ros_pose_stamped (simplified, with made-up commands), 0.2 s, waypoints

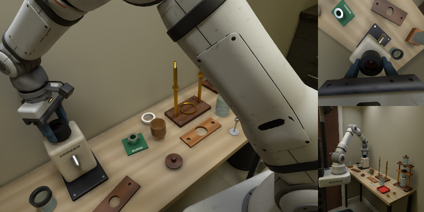R 473 415 199, 0 0 -100, -87 50 0, 57. Camera -11 274 608, 72 -24 -65, -37 -92 -7
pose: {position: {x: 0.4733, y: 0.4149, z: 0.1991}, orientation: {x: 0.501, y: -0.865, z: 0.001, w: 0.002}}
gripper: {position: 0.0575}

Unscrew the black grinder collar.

pose: {position: {x: 0.4741, y: 0.4156, z: 0.2019}, orientation: {x: 0.690, y: -0.724, z: 0.000, w: -0.002}}
gripper: {position: 0.0476}
